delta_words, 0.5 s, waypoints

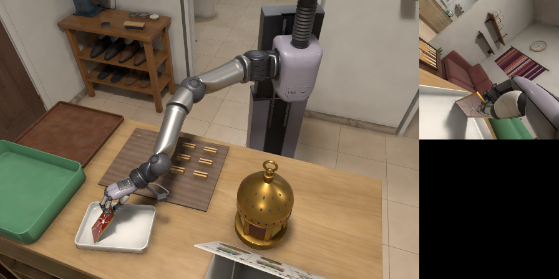R -314 803 507, -47 84 -26, -73 -54 -41, 0, tips 13 33 106, 20 46 105, 5 44 105, -8 37 47. Base. Camera 893, -2 71 71, 100 3 0

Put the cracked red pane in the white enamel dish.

R right 27 down 44 away 15 ccw 1 tipright 1t500509497i500498499m500495498r500499500 B500500500
